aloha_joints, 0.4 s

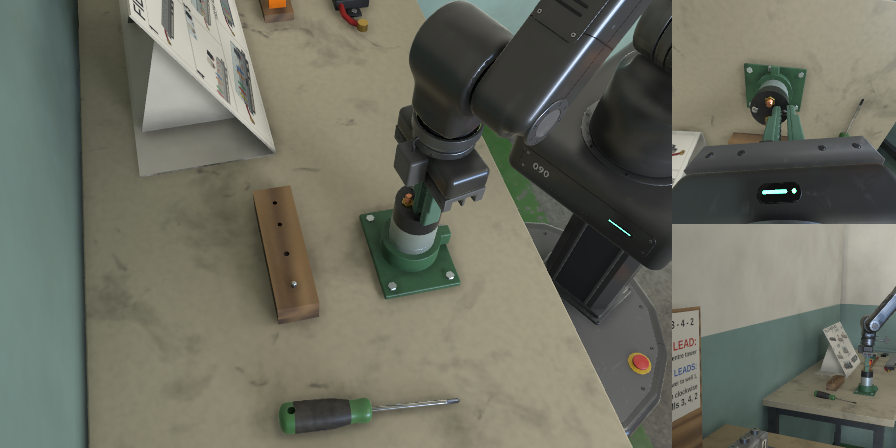R joints 5 29 113 0 39 14, 401 -92 120, 0 0 -100, 32 95 0, 8. Torso joints 475. Camera 803 160 731, -41 -41 -82, -74 67 4
[0.080, 0.502, 1.968, 0.004, 0.674, 0.246, 0.07, 0.475]

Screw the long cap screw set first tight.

[0.079, 0.501, 1.969, 0.000, 0.671, 1.208, 0.00, 0.475]
